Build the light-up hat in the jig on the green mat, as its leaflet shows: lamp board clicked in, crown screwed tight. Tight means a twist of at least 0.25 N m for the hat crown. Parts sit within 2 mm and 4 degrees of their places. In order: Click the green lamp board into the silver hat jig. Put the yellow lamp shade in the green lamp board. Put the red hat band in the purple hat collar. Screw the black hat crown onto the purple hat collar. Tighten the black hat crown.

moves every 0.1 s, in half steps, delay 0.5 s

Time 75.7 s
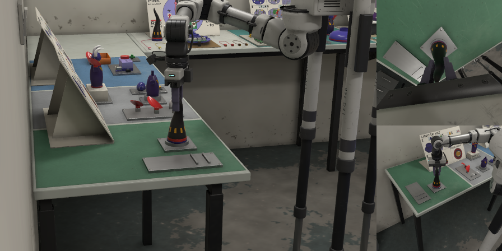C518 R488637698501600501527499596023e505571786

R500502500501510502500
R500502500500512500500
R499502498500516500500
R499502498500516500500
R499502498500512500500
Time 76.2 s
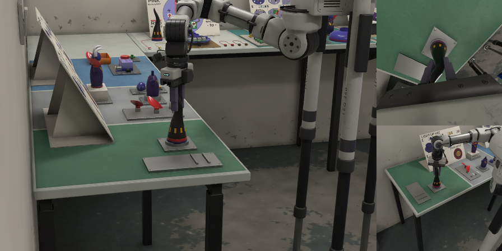C518 R488637698502600500551499586023e506569786

hold
hold
R497502500498510501500
R497502500498520501500
R497502500498522501500
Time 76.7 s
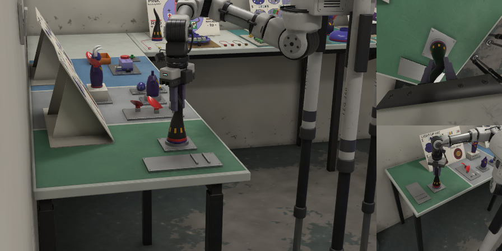C518 R488636698502600501560498580023e506568786

R498502497496518501500
R500500500500494500500
hold
hold
R499500498
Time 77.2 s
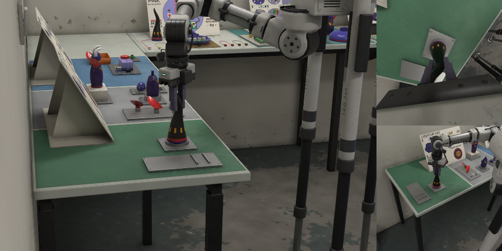C518 R488636698502600502567497575023e506567785

hold
R499500498498500501528
hold
hold
hold
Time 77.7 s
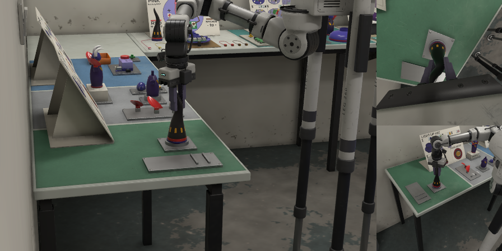C518 R488636698502600503567497574023e506567785

hold
hold
hold
hold
R500494500
R500480500
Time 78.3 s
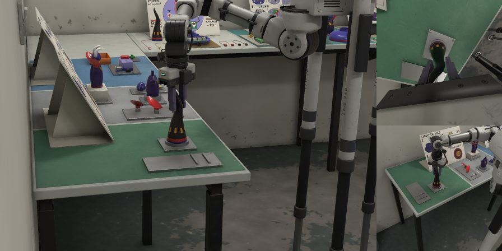C518 R488636698502600502567497574038e506567785

R500458500
R500432500e508478501
R500412500e504494502
R500402500e503492500
R508404504e509478498
R517410509
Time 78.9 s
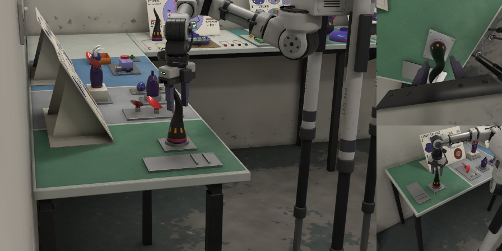C518 R488635698502600502567498574051e506566785

R524428511
R520450510
R512472506
hold
hold
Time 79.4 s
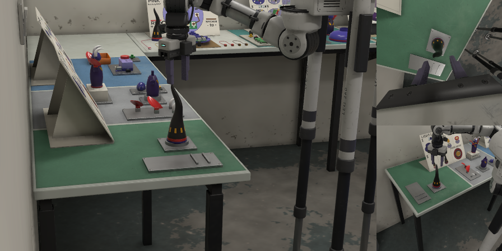C518 R489613699501600502567498574051e508561786

hold
hold
hold
hold
hold
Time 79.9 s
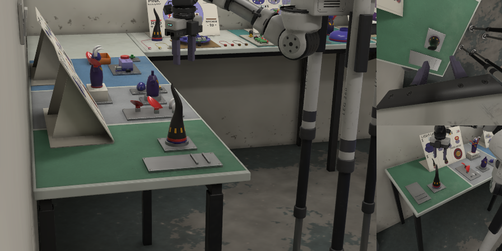C518 R493601701501600502567498574051e512556787

hold
hold
hold
hold
hold
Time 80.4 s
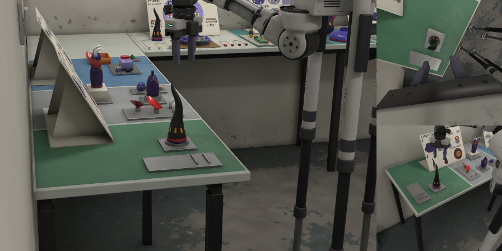C518 R493602701502600502567498574051e512556787

hold
hold
hold
hold
hold
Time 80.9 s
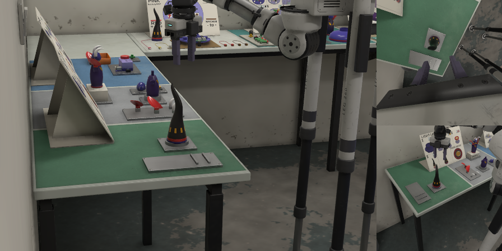C518 R493602701502600502567497574051e512556787

done
